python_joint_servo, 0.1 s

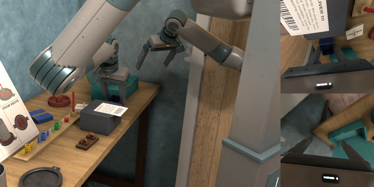R joints 5 12 -37 124 -14 -98 47, 505 -133 150, 55 -12 -83, 21 98 0, 128. L joints 19 36 -58 112 35 -68 1, 454 99 51, 21 -35 -92, 85 53 -1, 55. Torso joints 931. Base. Camera -508 824 575, 69 -61 -37, -64 -76 6
right.servo_j([0.085, 0.209, -0.641, 2.156, -0.243, -1.703, 0.816])
right.gripper.move(0.128)
left.servo_j([0.336, 0.621, -1.004, 1.958, 0.610, -1.180, 0.014])
left.gripper.move(0.055)
torso.move(0.931)
base.move(0.000, 0.000, 0.000)

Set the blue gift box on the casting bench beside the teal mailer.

left.servo_j([0.325, 0.618, -1.011, 1.924, 0.601, -1.139, -0.010])
left.gripper.move(0.053)
